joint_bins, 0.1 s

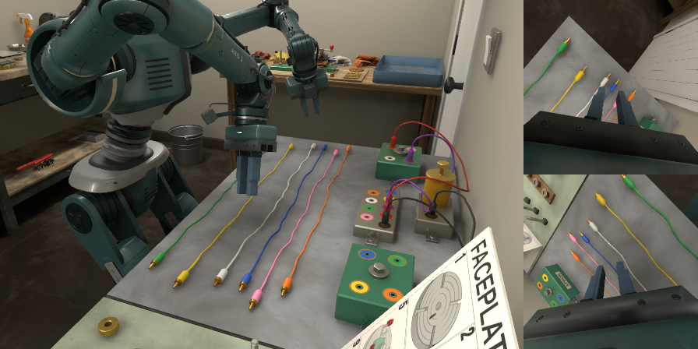R joints 121 24 -128 120 97 -79 27, 379 -172 117, 8 -38 -92, -84 48 -28, 22. L joints 115 62 -121 127 80 -95 1, 373 332 128, 7 39 -92, 87 43 25, 22. Torso joints 405. Base. Camera 657 -809 484, -33 84 -44, 93 36 0

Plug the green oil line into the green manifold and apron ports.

126 124 124 135 129 120 122 51 124 119 124 136 127 118 132 51 128 128 128 128
